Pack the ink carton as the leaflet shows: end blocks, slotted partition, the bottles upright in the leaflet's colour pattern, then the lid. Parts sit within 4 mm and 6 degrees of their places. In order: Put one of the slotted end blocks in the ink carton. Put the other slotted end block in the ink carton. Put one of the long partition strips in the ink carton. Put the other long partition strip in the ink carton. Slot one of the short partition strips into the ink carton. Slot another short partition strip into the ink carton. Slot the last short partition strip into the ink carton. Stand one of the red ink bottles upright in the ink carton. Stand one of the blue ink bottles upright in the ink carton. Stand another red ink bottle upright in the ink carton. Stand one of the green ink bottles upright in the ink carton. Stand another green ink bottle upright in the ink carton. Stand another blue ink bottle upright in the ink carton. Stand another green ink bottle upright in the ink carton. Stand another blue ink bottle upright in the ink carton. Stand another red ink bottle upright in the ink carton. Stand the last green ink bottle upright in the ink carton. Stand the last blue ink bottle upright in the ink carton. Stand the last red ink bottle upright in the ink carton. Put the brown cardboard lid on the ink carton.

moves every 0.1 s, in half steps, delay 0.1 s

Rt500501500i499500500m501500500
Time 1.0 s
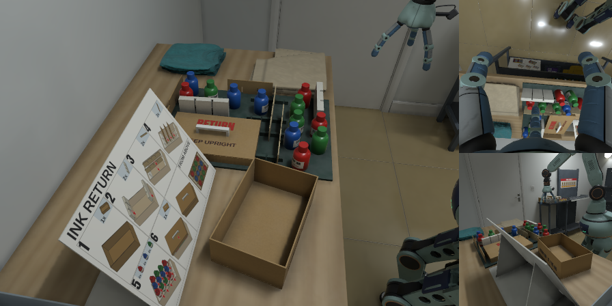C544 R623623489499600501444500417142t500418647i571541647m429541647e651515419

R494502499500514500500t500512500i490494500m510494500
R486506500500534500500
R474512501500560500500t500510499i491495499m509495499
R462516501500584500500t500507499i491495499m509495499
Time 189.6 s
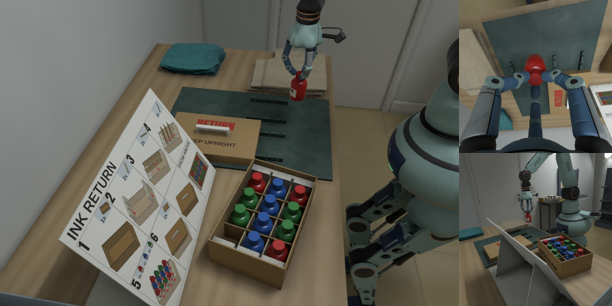C544 R543629468500600501420500440021t500481646i517510646m486508646e610515445

R446502382498534501500
R446502382498534501500
R446502382498534501500
R446502382498536501500
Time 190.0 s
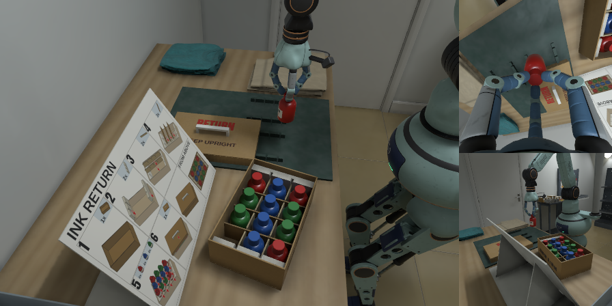C544 R533629446499600501409500459021t500481646i517510646m486508646e605516441

R444502381498536501500i492492495
R444502381498534501500
R444502381498534501500
R444502381498536501500
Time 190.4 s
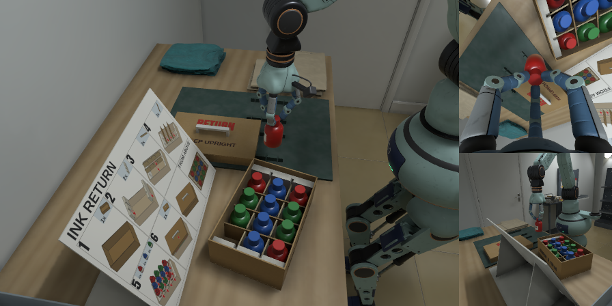C544 R520629417500600501401500487021t500480646i517509646m486508646e592523430

R446504380498536501500
R446504380498534501500
R446502382498534501500
R444502381498536501500
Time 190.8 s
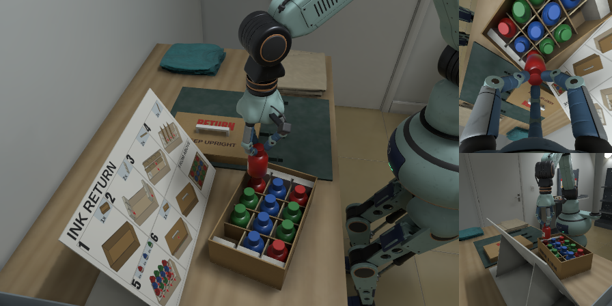C544 R508629392500600501401500514021t500480646i517509646m486508646e581533418

R447502384498534501500
R454506399498528501500m506495497
R464512421498522501500
R477516451498516501500
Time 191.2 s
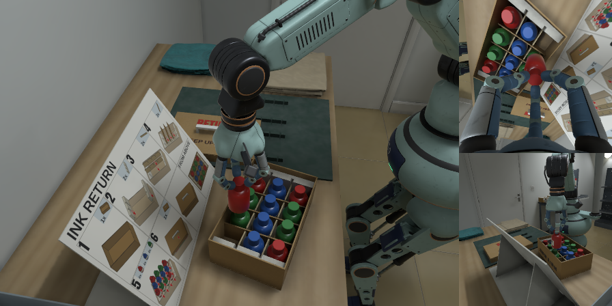C544 R498630369500600501407500536021t500480646i517509646m486508646e572547406

R487516477
R496512493
R499508498
hold
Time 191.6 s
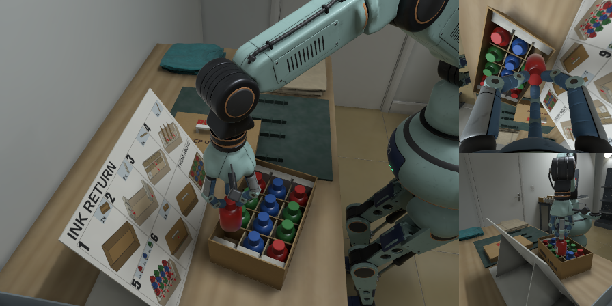C544 R495633364500600500409500541021t500480646i517509646m485508646e570551404

hold
hold
R499520503
R499538506498500501500
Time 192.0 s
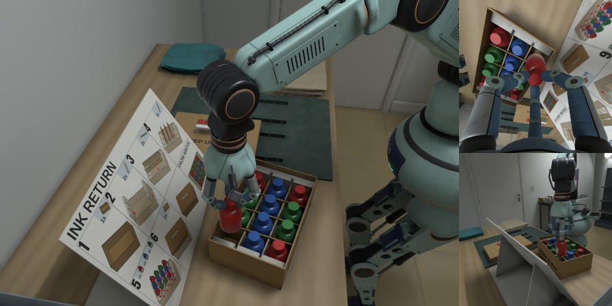C544 R495635364500600500409500541021t500480646i517509646m485508646e570551404

R498536504
R498524501
R502524499t500509496i492492495m506496497
R502532499
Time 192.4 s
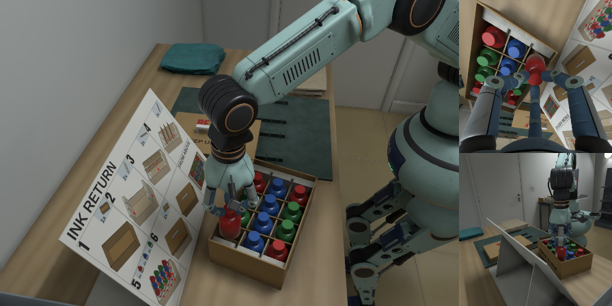C544 R495641364499600499409500541021t500480646i517509646m485508646e569552404

R499544498
R497554499
R500556500
R500548500t500507497i494494497m504497498
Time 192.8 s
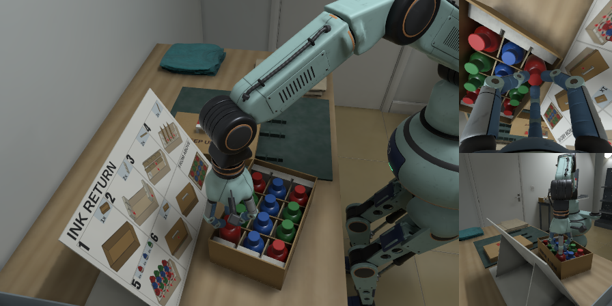C544 R495653364499600499409500541021t500480646i517509646m485508646e566557403

R502530499t500502499i498498499m501499499
R500512500t500499500i501501500m499501500
Rt500497500i503501500m497502500
Ri502501500
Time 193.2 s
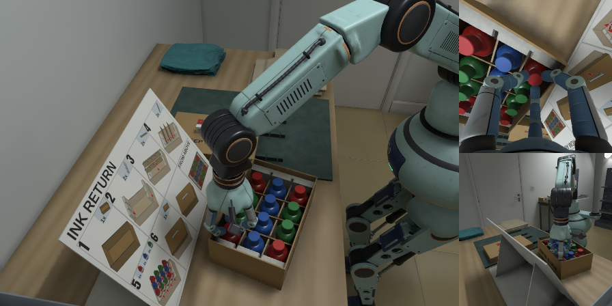C544 R495657364499600499409500541025t500478647i518510646m484509646e566559402

hold
hold
R500476500m498501500
R501452504500502500500t500496500i504502500m495503500
R498446526500510500500i504503500m495504500
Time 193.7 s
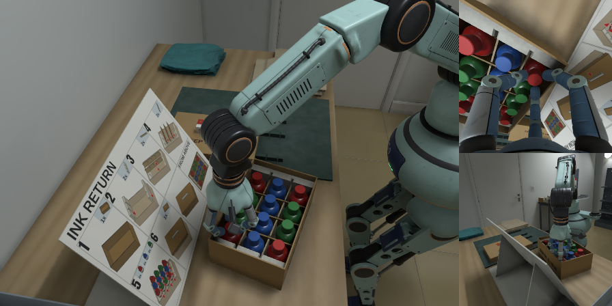C544 R495653364499600499409500541028t500477646i519511646m482510646e567556403

R494458549500520500500
R489476577500532500500m498502501
R486492598502542499500
R485500614502548499500
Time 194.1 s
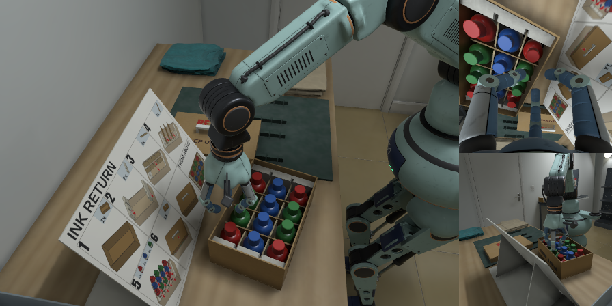C544 R493646377499600499418500557038t500473646i523513646m477513646e568550411

R483500619500548500500
R484500624500550500500
R483500622500550500500
R483500619500550500500
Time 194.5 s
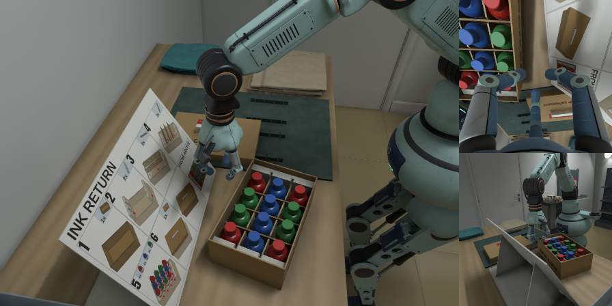C544 R490646400499600499440500580038t500473646i523513646m477514647e567547421

R483500619502550499500
R485500621502550499500
R485500621501550502500
R483500619501550502500
